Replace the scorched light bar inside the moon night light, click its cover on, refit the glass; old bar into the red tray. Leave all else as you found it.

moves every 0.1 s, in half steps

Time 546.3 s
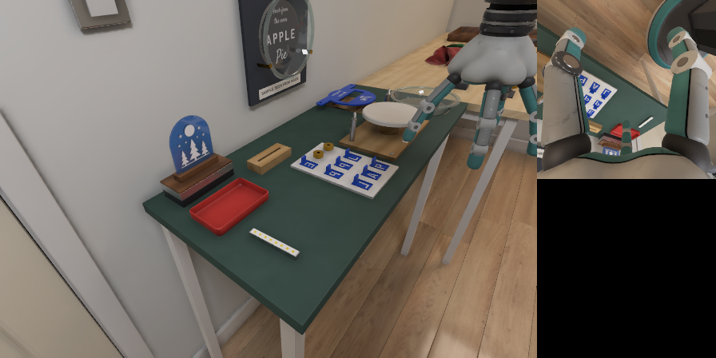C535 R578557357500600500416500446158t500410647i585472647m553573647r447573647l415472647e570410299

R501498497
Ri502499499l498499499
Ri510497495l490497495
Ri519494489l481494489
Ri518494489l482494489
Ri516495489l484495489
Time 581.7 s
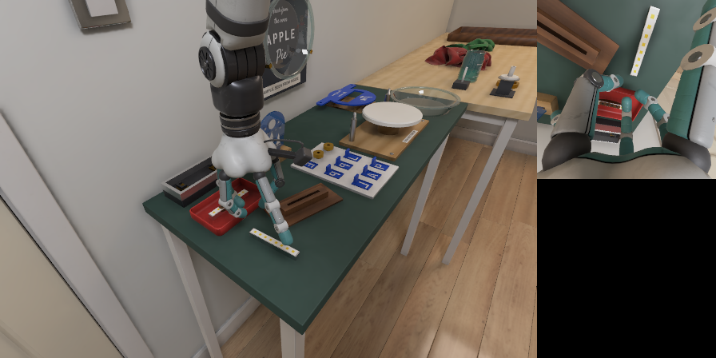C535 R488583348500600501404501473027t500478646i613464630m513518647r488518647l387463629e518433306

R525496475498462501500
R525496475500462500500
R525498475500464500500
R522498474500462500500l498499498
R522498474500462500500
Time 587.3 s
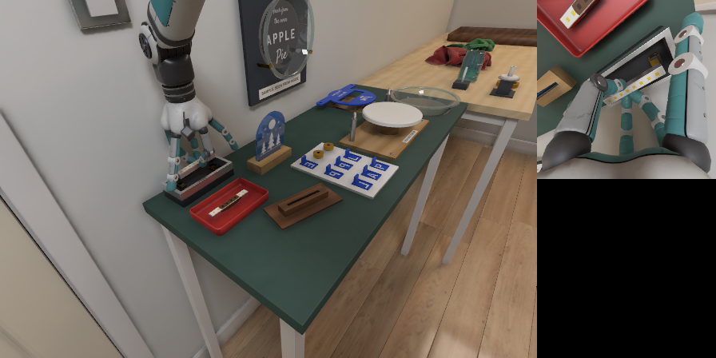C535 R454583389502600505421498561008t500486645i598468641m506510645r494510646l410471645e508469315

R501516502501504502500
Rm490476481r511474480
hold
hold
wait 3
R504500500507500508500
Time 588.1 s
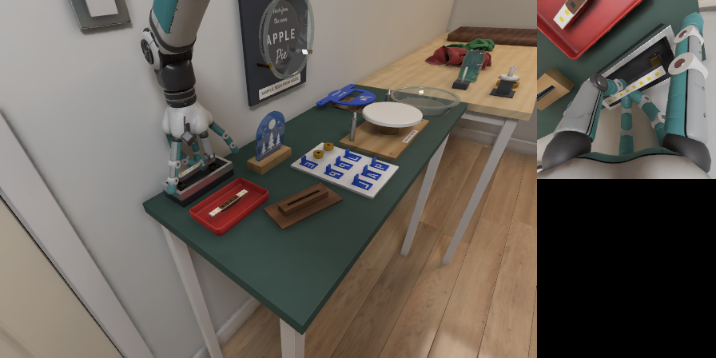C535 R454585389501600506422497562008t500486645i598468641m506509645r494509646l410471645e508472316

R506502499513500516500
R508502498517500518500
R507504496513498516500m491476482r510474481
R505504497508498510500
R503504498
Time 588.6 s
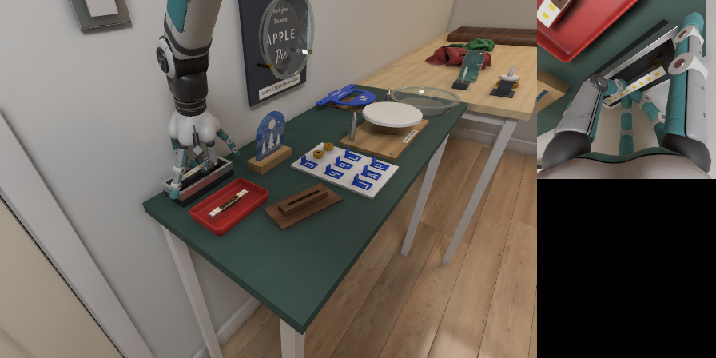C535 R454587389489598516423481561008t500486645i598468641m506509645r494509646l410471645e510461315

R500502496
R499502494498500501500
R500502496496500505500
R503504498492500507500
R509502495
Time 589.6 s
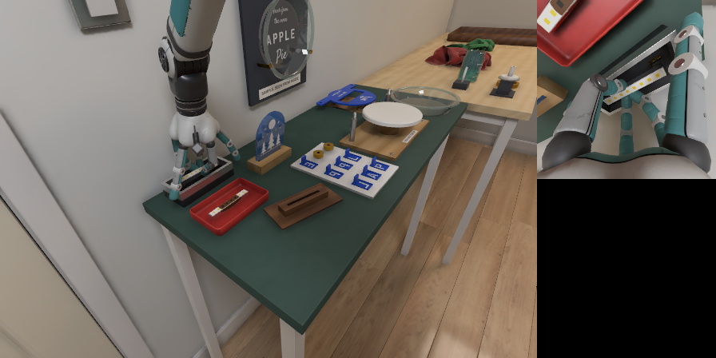C535 R454589389492599508422489562008t500487645i598468641m506510645r493510646l410471645e510466316

R497522504486500483500
R499520503488500486500
R502508499493500492500t500530477m485478480r516477480
R503500498498500497500
R503498498
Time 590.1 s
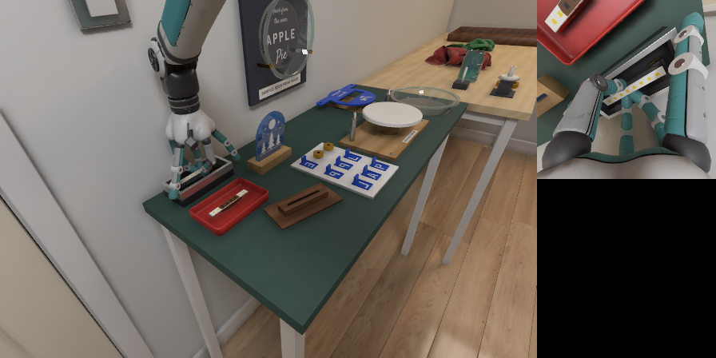C535 R454590389500600500422500562008t500486645i598468641m506509645r494509645l410471645e509479317

hold
hold
Rt500516490i501500500m492488491r508487491
R503500498t500499500m500499500r500499500
Rm500501500r500501500
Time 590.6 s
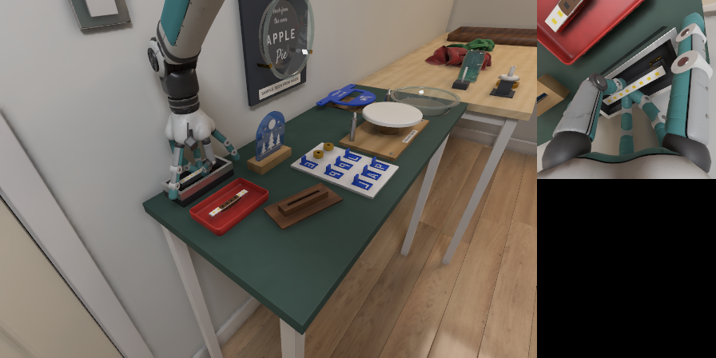C535 R454589389500600501422500562009t500485646i598468641m506510645r494510646l410471645e509478317

R503502498
Rt500500499i499500501m500500499r500500499
Rm501500499r500500499
R503496498t500499499i499500501m501501499r499501499
R508474493500502500500m501501500
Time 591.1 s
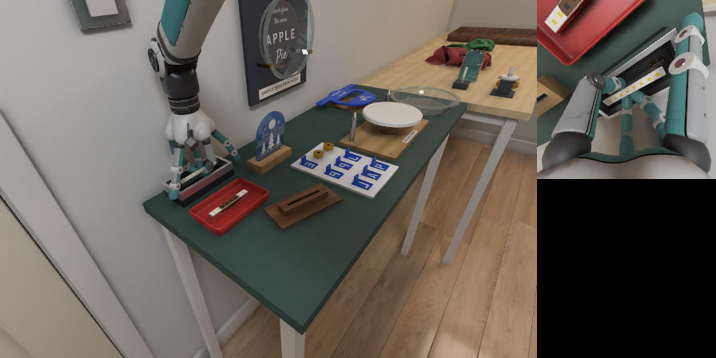C535 R454590389500600501422500562013t500483645i598468641m507512645r493512645l410471645e509478317

R513452486500504500500
R527452467501506502500t500501500i501500500
R543472449501510502500t500501501i506498496m501501500r498502500l491497495
R553484439500512500500t500497501i510497493m504504501r496505501l487496492
R563488433500512500500t500492501i511496491m506507501r494507501l487496492
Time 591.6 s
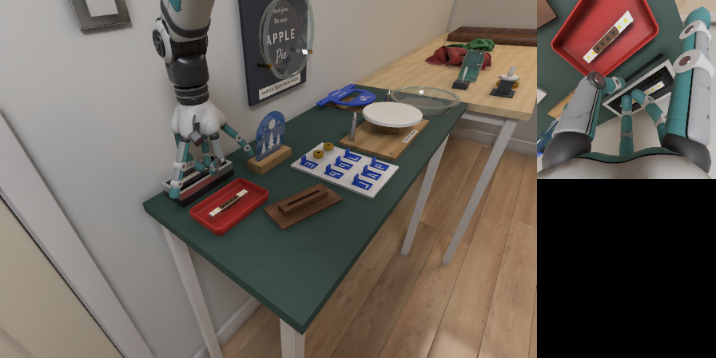C535 R463581377499600502427498569020t500482646i604466637m510514646r490515645l402468640e511455314

R575492429501514502500t500492501i509497492m506507501r495507501l487496491
R588494433501514502500i507498494l490497492
R597496444501516502500i507498494l492497493
R605498462500516500500i506498494l495498495
R611500477500516500500i503499497
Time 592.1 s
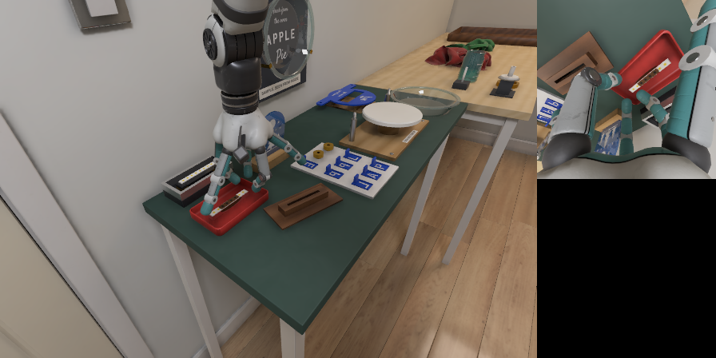C535 R488580363498600504438496578034t500475646i611464631m515520646r486521646l389464630e520436310

R611500493501514502500
R605500504501514502500i503499497
R591506507500512500500i503499497l499500500
R572514506500510500500
R543522504500506500500
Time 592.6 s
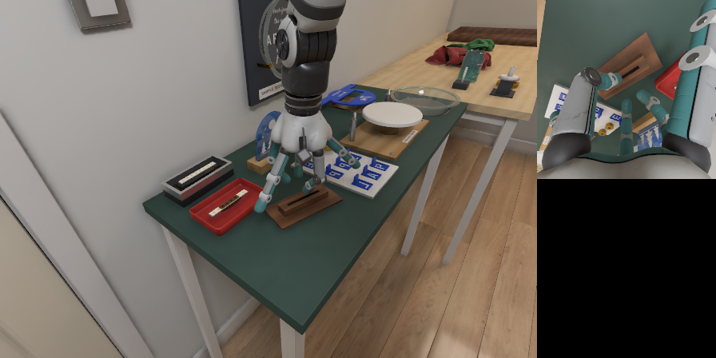C535 R511583364497600504447495585034t500475646i612464630m515520646r486521646l387463629e533431313

R520526503500504500500
R505518502
hold
hold
hold
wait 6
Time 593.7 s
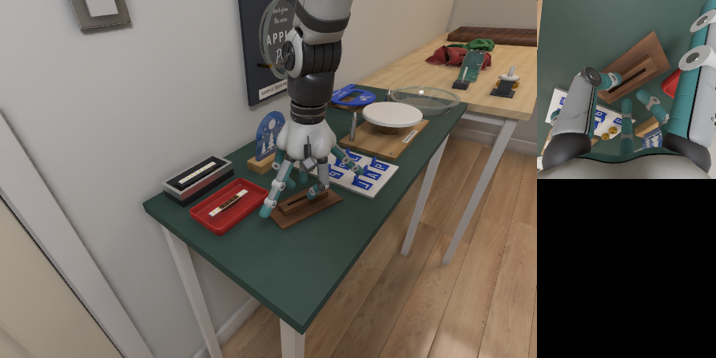C535 R512586364497600504448495585034t500475646i612464630m515520646r486521646l387463629e533434316

R499518498
R500536500t500501500i501500499m499499500r500499500
R500538500500498500500t500505500m498496500r502496500
R502526499
R501514497t500505500i502499498m497496500r502496500
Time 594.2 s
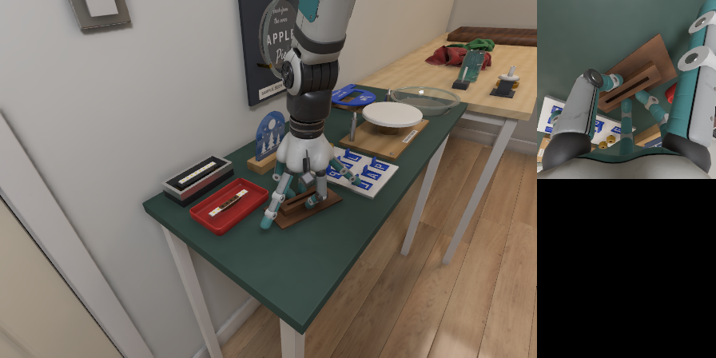C535 R512593364497600504447495585029t500478647i611464631m513518647r487518646l387463629e532439318

R502502499t500501500m499500500r500499500
Rt500512494i501500499m494491495r506492495l502501501
Rt500523486i497501502m488483488r512483489l504502504
Rt500529479i494502505m485477482r516478483l506502505
Ri493502505m487478484r513479484l506502505
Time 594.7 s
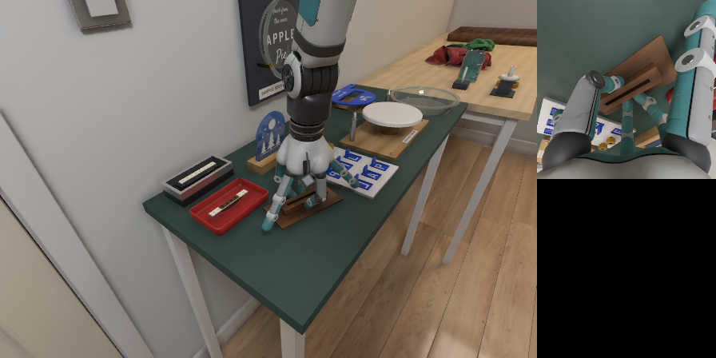C535 R512594364497600504447495585022t500481646i606466635m509517645r491517645l390465632e532440319

R501494497t500528480i495501504m489477485r511478485l506502505
R497472495500498500500m490477485r509478486l506502505
R487448489500496500500r508478486l506502504
R464434476500492500500i500501500m491477485r508477486l506502504
R440432467500488500500r507477486l505501503
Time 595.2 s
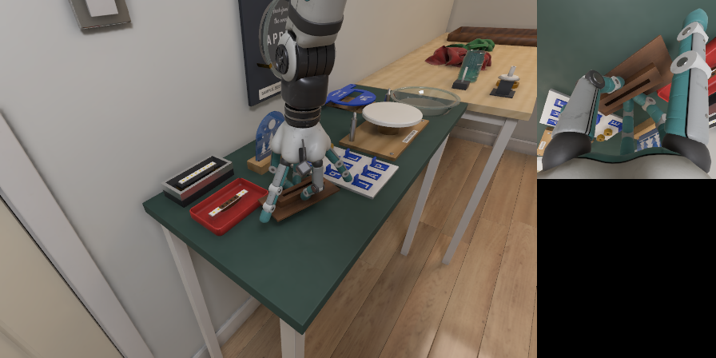C535 R508585362497600504445495583021t500481645i601467640m508517645r492517644l400468640e531433314

R420442476500486500500m492476485l506502504
R408458491500486500500i498500501r507477486l506502503
R401476511500486500500i497500502m493476485
R400488526498488501500
R401494532498488501500i498501501r506476486l504501502
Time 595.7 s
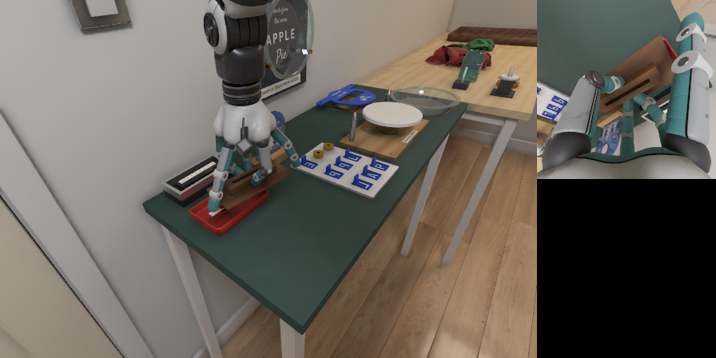C535 R486575360497600504435495576021t500481645i598468641m509516645r492516645l407470643e521432307

R403496535501486502500i501500499m494476485r505476486
R404496542501486502500
R411498549501488502500i498501501m494476486
R427498561501488502500
R445500570500488500500i496501502m495476487r504476487
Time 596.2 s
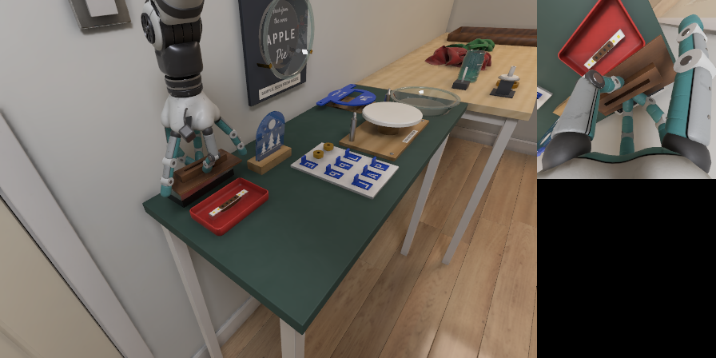C535 R460575372497600503427495568021t500481646i597469642m509516645r491516645l410471645e511448310

R464508568501490502500i497501502m496476487
R481520556501492502500
R492526532501494502500t500529480i497501501m496475486r504476487
R499526510i499500500m497475487r503476487
R501514502
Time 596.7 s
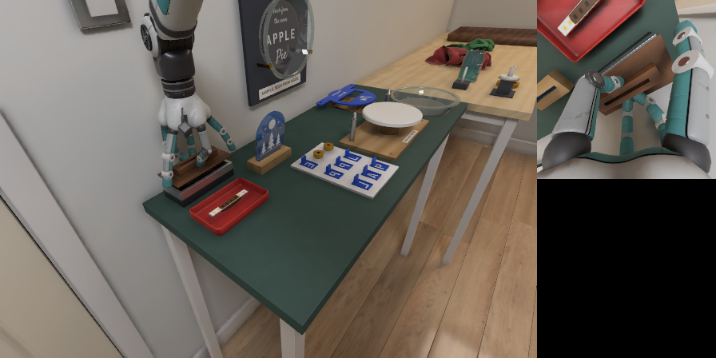C535 R453581386496600503422496562021t500480646i592470644m509516645r491516645l411471645e509465315

Ri498501501r502476487
hold
hold
Rt500530479i498500501m498475487r501477488
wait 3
Rm499475487r500476488
hold
hold
R501502502496500497500m500475487r499476488
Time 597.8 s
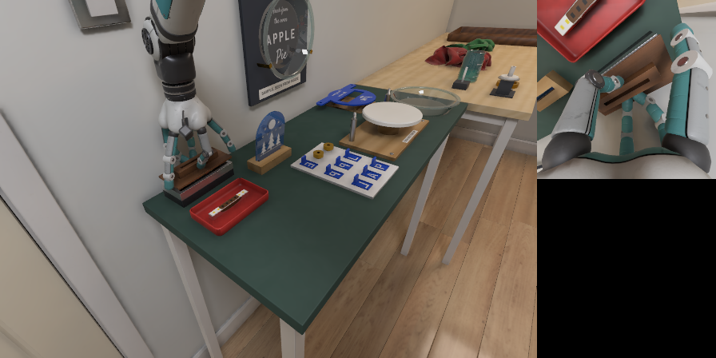C535 R453581386496600503422495562021t500480646i589471645m509515645r491515645l411471645e509465315

R499508503493500495500
R500512500494500497500
R502508499m501475487
R503504498
R503502498m502475487r498476488
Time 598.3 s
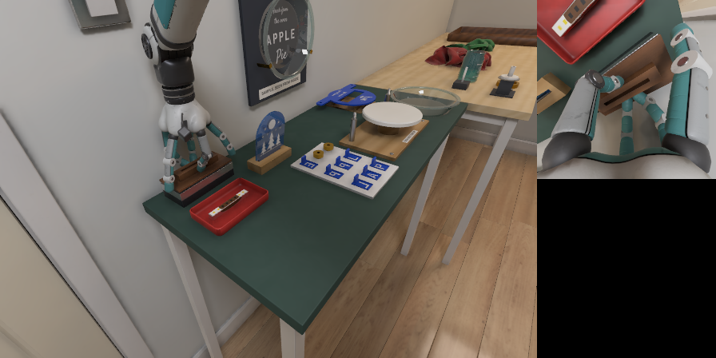C535 R452584387498600499422499562021t500480646i589471645m509515645r491515645l411471645e508472316

R503508498
R503512498
R503516498t500530478r497476489
R503522498
R503528498m503475488r496477489
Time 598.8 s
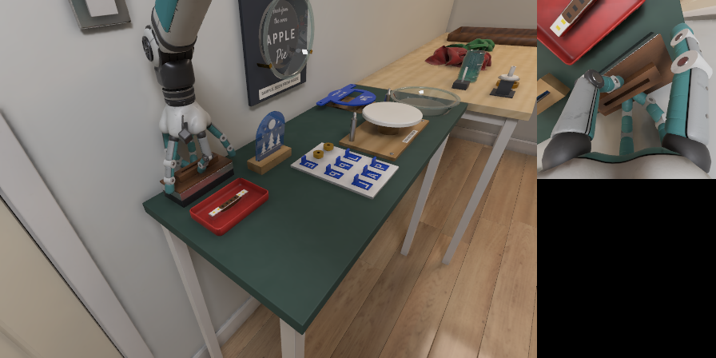C535 R452585387498600500422499562021t500480645i589471645m509515645r491515645l411471645e508474316

R503532498t500529480m487480485r513481485
R503520498
R503506498
R503496498
R503490498
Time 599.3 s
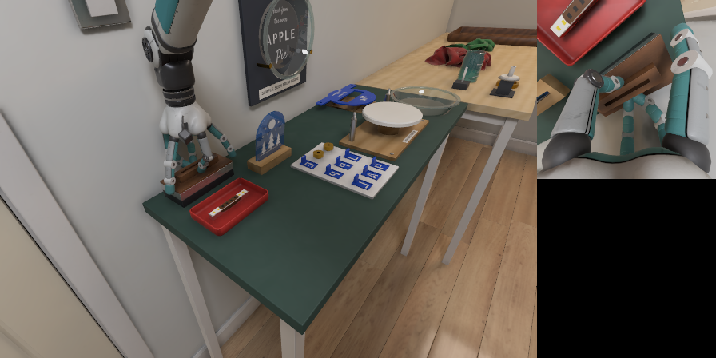C535 R452585387499600499422500562020t500481645i589471645m507516644r493516644l411471645e508474316

R503488498
hold
hold
R502494499t500515492m494489494r505489494
R502496499t500499500m500499500r500499500
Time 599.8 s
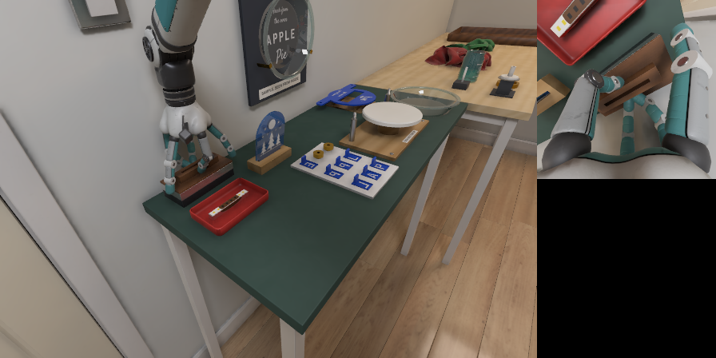C535 R452585387499600499422499562021t500480645i589471645m507516645r493516644l411471645e508472316

R502496499500500500500m501500500r499500500
Rt500500499m500500499r500500499
Rt500501499m501500499r500500499
Rt500500499m501501499r499501499
R503494498m501501500r499501500
R503472498t500500499m501501500r499501500
